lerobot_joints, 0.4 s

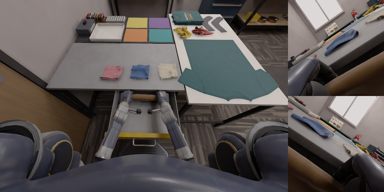R joints 8 -17 -20 96 -35 -15 37, 469 -104 716, 50 10 -86, 87 -1 50, 18, tips 13 26 125, 21 58 127, 5 58 126, -12 58 121, -27 52 110. L joints 9 -16 -22 96 -34 -16 36, 470 96 716, 49 -11 -86, -87 0 -50, 17, tips 15 -28 124, 21 -63 126, 4 -58 125, -13 -53 122, -28 -55 109. Torso joints 527. Base. Head 0 60. Camera 98 0 1371, 50 0 -87, 0 -100 0
{"right_j1.pos": 7.8, "right_j2.pos": -16.9, "right_j3.pos": -20.5, "right_j4.pos": 96.5, "right_j5.pos": -35.3, "right_j6.pos": -15.4, "right_j7.pos": 37.2, "right_grip.pos": 18, "right_thumb_x.pos": 13.1, "right_thumb_y.pos": 25.7, "right_thumb_z.pos": 125.4, "right_index_x.pos": 20.7, "right_index_y.pos": 58.4, "right_index_z.pos": 126.6, "right_middle_x.pos": 4.5, "right_middle_y.pos": 58.4, "right_middle_z.pos": 126.2, "right_ring_x.pos": -12.4, "right_ring_y.pos": 58.0, "right_ring_z.pos": 121.3, "right_little_x.pos": -27.3, "right_little_y.pos": 51.8, "right_little_z.pos": 109.5, "left_j1.pos": 8.8, "left_j2.pos": -16.4, "left_j3.pos": -22.1, "left_j4.pos": 96.1, "left_j5.pos": -34.0, "left_j6.pos": -15.7, "left_j7.pos": 35.8, "left_grip.pos": 18, "left_thumb_x.pos": 15.4, "left_thumb_y.pos": -28.2, "left_thumb_z.pos": 124.4, "left_index_x.pos": 20.8, "left_index_y.pos": -62.6, "left_index_z.pos": 126.0, "left_middle_x.pos": 3.8, "left_middle_y.pos": -57.9, "left_middle_z.pos": 125.2, "left_ring_x.pos": -12.8, "left_ring_y.pos": -52.9, "left_ring_z.pos": 121.8, "left_little_x.pos": -27.7, "left_little_y.pos": -55.0, "left_little_z.pos": 109.2, "t1.pos": 526.8, "forward.pos": 0.0, "left.pos": 0.0, "turn_left.pos": 0.0, "pan.pos": 0.1, "tilt.pos": 60.0}

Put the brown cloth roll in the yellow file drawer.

{"right_j1.pos": 6.4, "right_j2.pos": -18.7, "right_j3.pos": -19.1, "right_j4.pos": 97.1, "right_j5.pos": -33.7, "right_j6.pos": -16.1, "right_j7.pos": 35.8, "right_grip.pos": 3, "right_thumb_x.pos": 16.3, "right_thumb_y.pos": 48.7, "right_thumb_z.pos": 118.5, "right_index_x.pos": 20.1, "right_index_y.pos": 46.1, "right_index_z.pos": 122.4, "right_middle_x.pos": 4.7, "right_middle_y.pos": 51.4, "right_middle_z.pos": 123.1, "right_ring_x.pos": -12.1, "right_ring_y.pos": 56.3, "right_ring_z.pos": 120.6, "right_little_x.pos": -27.3, "right_little_y.pos": 51.7, "right_little_z.pos": 109.5, "left_j1.pos": 7.8, "left_j2.pos": -18.2, "left_j3.pos": -21.4, "left_j4.pos": 96.9, "left_j5.pos": -33.1, "left_j6.pos": -16.7, "left_j7.pos": 34.9, "left_grip.pos": 2, "left_thumb_x.pos": 16.9, "left_thumb_y.pos": -46.8, "left_thumb_z.pos": 118.6, "left_index_x.pos": 20.4, "left_index_y.pos": -51.0, "left_index_z.pos": 122.5, "left_middle_x.pos": 4.4, "left_middle_y.pos": -54.4, "left_middle_z.pos": 123.1, "left_ring_x.pos": -12.8, "left_ring_y.pos": -52.9, "left_ring_z.pos": 121.8, "left_little_x.pos": -27.7, "left_little_y.pos": -55.0, "left_little_z.pos": 109.2, "t1.pos": 527.0, "forward.pos": 0.0, "left.pos": 0.0, "turn_left.pos": 0.0, "pan.pos": 0.2, "tilt.pos": 60.0}
